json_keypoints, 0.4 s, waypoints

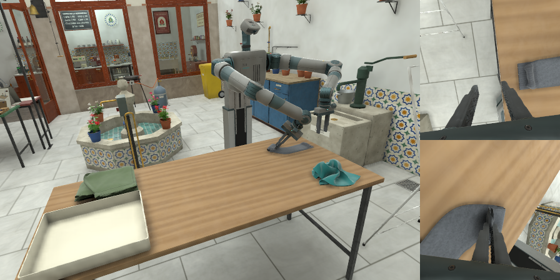R 546 -40 45, -50 -33 -80, -67 -45 60, 5. L 591 277 93, 0 0 -100, 0 -100 0, 50. Base. Camera 1775 -960 728, -87 31 -39, 37 93 -7
{"right": {"points": [605.6, -0.6, 141.5, 554.1, -34.1, 37.7, 537.4, -45.3, 52.6]}, "left": {"points": [590.3, 276.9, 212.9, 590.8, 241.6, 93.0, 590.9, 312.0, 92.9]}, "base": [0.0, 0.0, 0.000]}

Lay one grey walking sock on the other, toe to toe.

{"right": {"points": [614.1, 6.2, 125.8, 560.0, -29.7, 24.3, 545.2, -39.6, 38.2]}, "left": {"points": [590.5, 276.7, 212.8, 591.0, 241.4, 92.8, 591.0, 311.9, 92.8]}, "base": [0.1, 0.1, 0.000]}
